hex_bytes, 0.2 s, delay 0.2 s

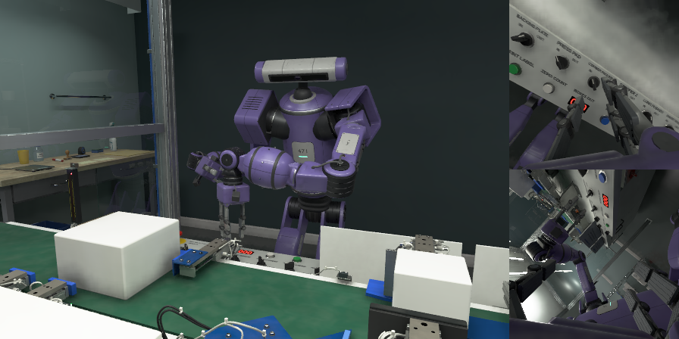R -112 297 1476, 63 20 -75, 59 51 63, 128. L -72 415 1182, 0 100 -1, -93 0 -38, 40. Camera 1299, 0 17 99, 100 1 0

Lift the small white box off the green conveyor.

800800800800800800000800800800800800800B06
